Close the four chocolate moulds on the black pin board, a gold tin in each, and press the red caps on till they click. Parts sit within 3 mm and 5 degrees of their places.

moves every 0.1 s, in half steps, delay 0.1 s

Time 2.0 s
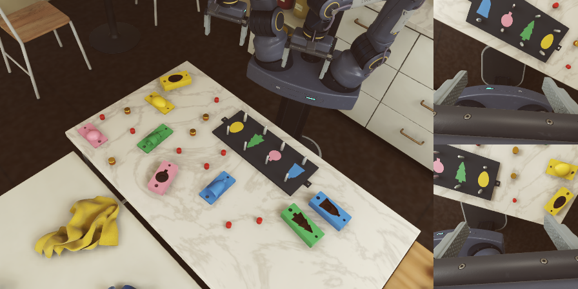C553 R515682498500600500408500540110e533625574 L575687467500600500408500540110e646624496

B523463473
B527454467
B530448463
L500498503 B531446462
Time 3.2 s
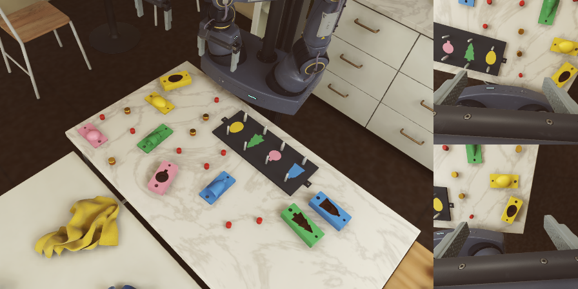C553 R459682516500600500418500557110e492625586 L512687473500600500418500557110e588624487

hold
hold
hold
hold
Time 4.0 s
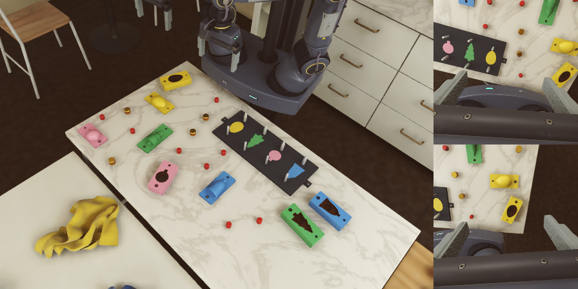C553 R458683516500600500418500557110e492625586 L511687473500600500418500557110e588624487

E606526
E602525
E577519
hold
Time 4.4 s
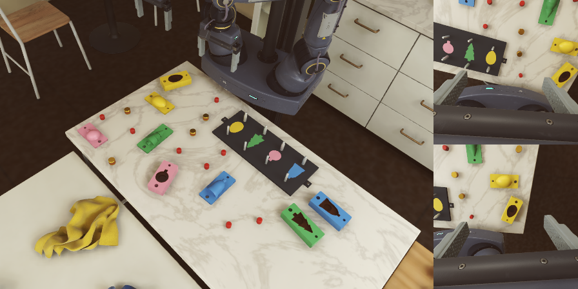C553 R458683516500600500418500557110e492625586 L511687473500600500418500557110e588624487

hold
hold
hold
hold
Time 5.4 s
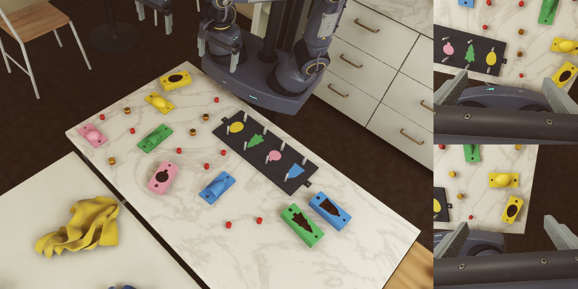C553 R459691518501600502420500561110e493625587 L510687472500600500421500562095e586624486

R540572575510542488500 L471506460500566500500
R542572581512546487500 L464518451500580500500
R540574575510542488500 L460538446500586500500
R533574563508534487500 L459556445501588502500
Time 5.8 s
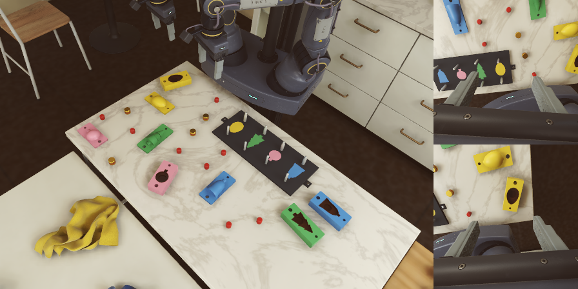C553 R466707533511599508442500581078e500625592 L503689463501600500460500591078e577628479

R525574546505524490500 L459570445501590502500
R517574530504516494500 L458576443499590503500
R510574516 L456578443498590501500
R505576507 L456578443498590501500
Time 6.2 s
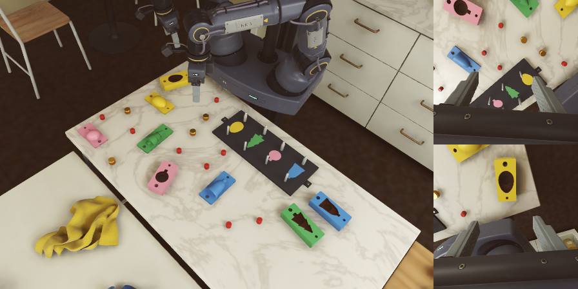C553 R471722541519598509456500590078e498625590 L494704451500600501522499598078e567637469

R503574501500500500500 L457578445500590500500
R503572501 L460576446501588502500
R503574501 L459578445501592502500
R503574501 L459578445499590503500
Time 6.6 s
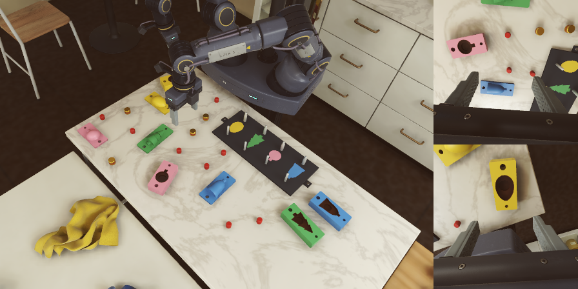C553 R471738542519598510456500590078e487626582 L484721439501600501576499565078e557650459

R503572501 L459576445499588503500
R503570501 L460576446499586503500
R502562499 L460578448498582501500
R502550499 L464578453498576501500
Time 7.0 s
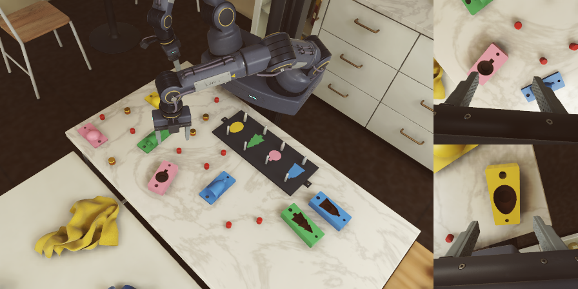C553 R471754542519598510456500590078e475630573 L476737428500600501600500508078e547667453

R503532501 L471578461498564501500
R503518501 L478574469501550502500
L486566479501534502500
R503500501 L493554486498522501500
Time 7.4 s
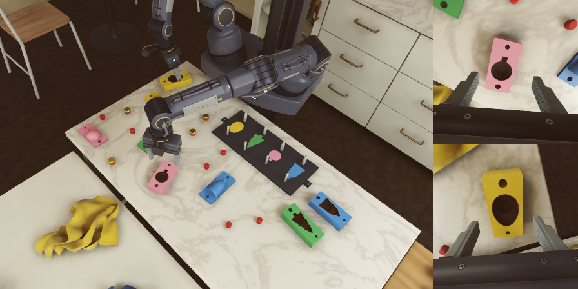C553 R471760542519598509456500590078e470632570 L469753420501600501594500466078e539683451

L496534495498510501500
L500520500
hold
hold
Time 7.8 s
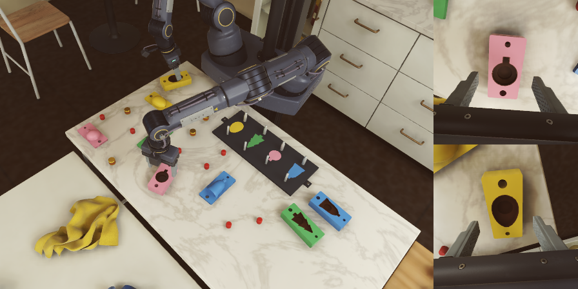C553 R471760542519598509456500590078e470632570 L468760419501600500591500460078e538687452

hold
L503498501500502500500
hold
hold
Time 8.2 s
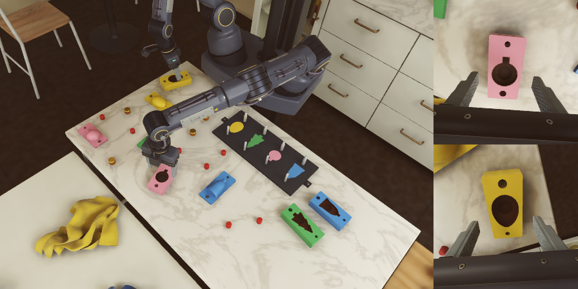C553 R471760542519598509456500590078e470632570 L468760419501600500591500459078e538687452

R504498501
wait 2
R503498501
hold
R503506501 L503506501
R501520502 L503520501499500503500
R501536502 L503536501
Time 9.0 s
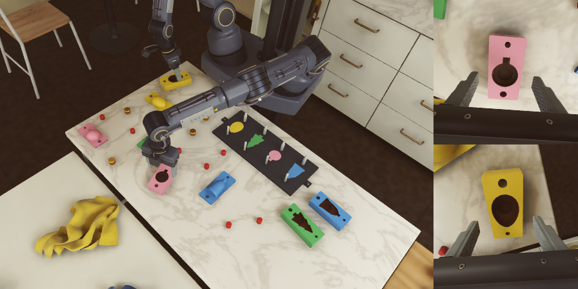C553 R471762542519598509456500590078e469633568 L468762419500600500591500459078e538687451

R501548502 L503546501
R502548499 L503546501500498500500
R502536499 L503536501
R503522501498502501460 L503522501500500500460
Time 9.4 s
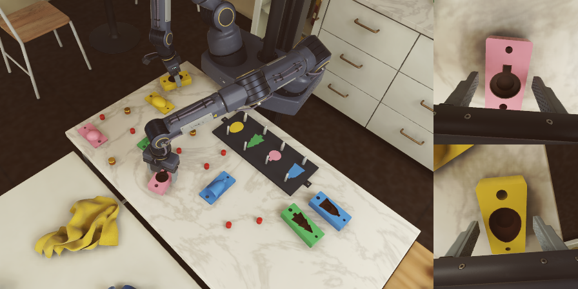C553 R471771542519598509456500590078e461639561 L468771419500600500592500460078e537692451

R501510502498502501460 L503510501500500500460
R503504501500500500460 L503502501500500500460
hold
R503498501501500502460 L503498501501500502460
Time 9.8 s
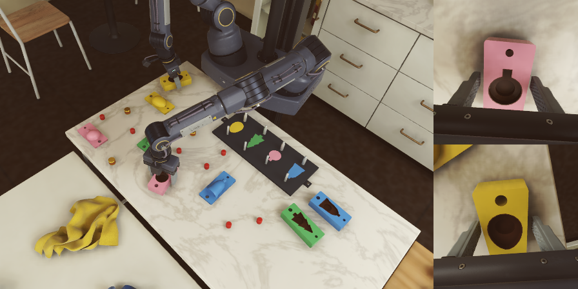C553 R471773542519598509456500590060e460640560 L468773419500600500591500460058e537693451

R503498501501500502460 L503498501501500502460
R503498501500500500490 L503498501500500500490
R502500499500500500490 L503498501500500500490
R502498499500500500490 L503498501498500501490
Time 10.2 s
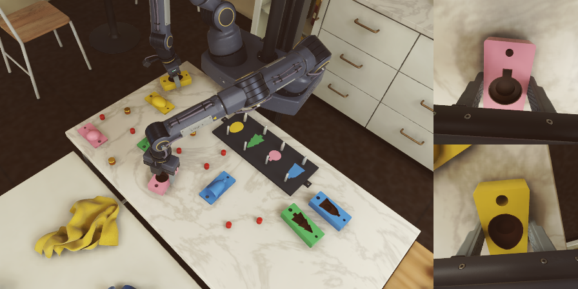C553 R471773542519598509456500590058e460640560 L468773419500600500591500460058e537693451

hold
hold
R503498501
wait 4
L504498501
hold
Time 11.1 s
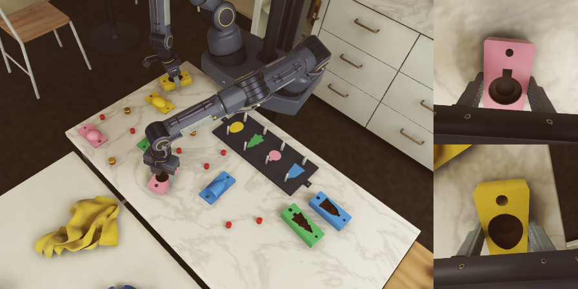C553 R471773542519598509456500590058e460640560 L468773419500600499592500460058e537692451

hold
L504498501
hold
L504496501
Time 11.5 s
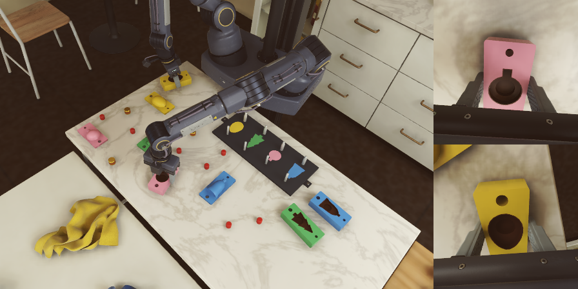C553 R471773542519598509456500590058e460640560 L468773419500600499592500460058e538692451

R506486498501496502500 L507486502500496500500
R510472492499488503500 L517470505500488500500
R521442482498470501500 L538440512501472502500
R534420471500452500500 L563420516501454502500
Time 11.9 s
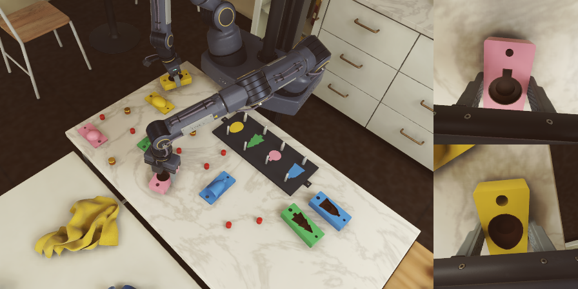C553 R472769541518598510451500587058e464637562 L470769419500600499594500465058e541685449

R547420458500432500500e546468522 L588418521500434500500
R556440450500420500500e524486496 L606438528502420499500
R559468445501412497500e504502464 L611464532502412499500
R561486444502408499500e493510439 L615484531502410499500
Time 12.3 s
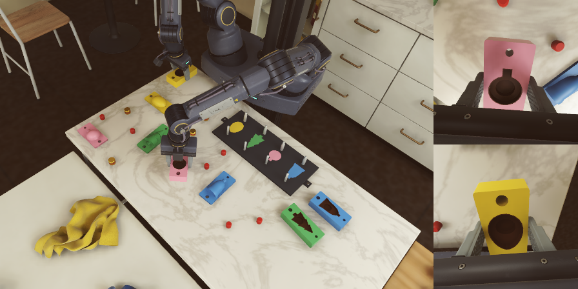C553 R481755532510598517415500553058e471632562 L488755424499600499599501513058e559661448

R559498445500410500500 L613496532502412499500
R559498445497410499500 L615496531502410499500
R560498447499412498500 L615498531501410497500
R559498445500410500500 L615498531499410498500
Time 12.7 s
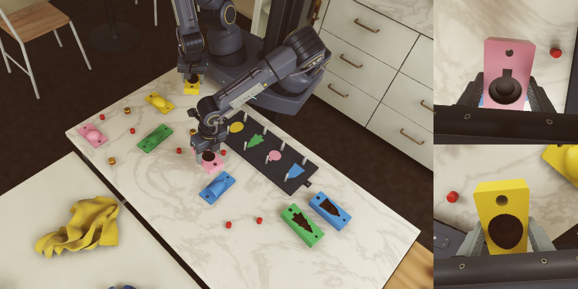C553 R493755520498598521400500491058e470635547 L511755430499600500572501569058e572647453

R558498443500410500500 L616498533500410500500
R559498445500412500500 L611496532500412500500
R559498445499410498500 L614496534502410499500
R560500447499410498500 L613498532502410499500
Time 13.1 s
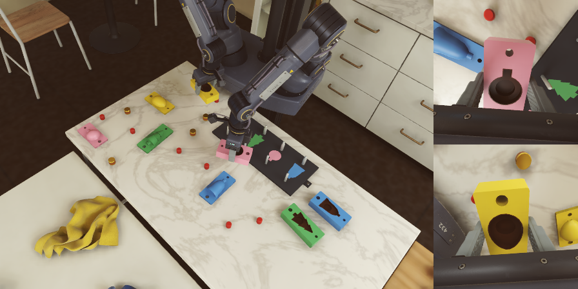C553 R505754508486598516427500432058e474639531 L535754437500600499516501599058e583636462

R558500447498412501500 L609498531502414499500
R559498445498410501500e522526443 L604498531499418498500
R557498446500410500500 L590498527499428498500
R557498446500410500500 L576498524500438500500
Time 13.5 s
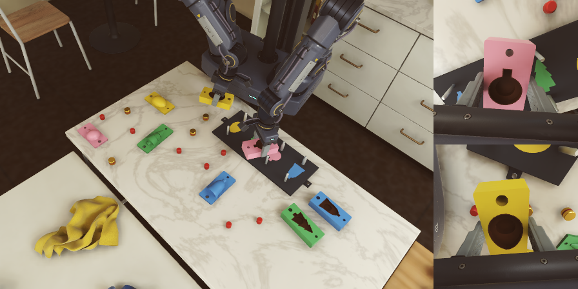C553 R517755497480598504483500401058e479644520 L557755443500600500456501590058e593630470

R556498448499414498500 L557496516502454499500
R555498451499416498500 L543496512502466499500
R548498455500426500500 L522498509499480498500
R540498462498436501500 L511498507499490498500
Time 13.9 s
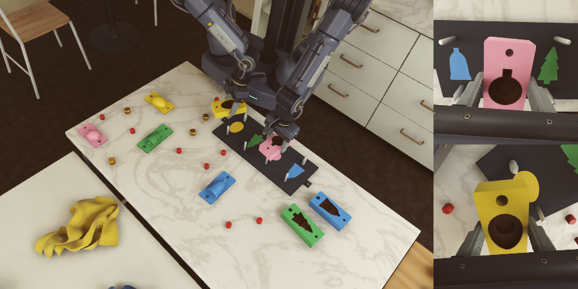C553 R528755486481598492543501410058e483649512 L568754446500600501431500572058e598628473

R529498475497452499500 L503498503
R521498482499466498500
R514498491500480500500
R505496496
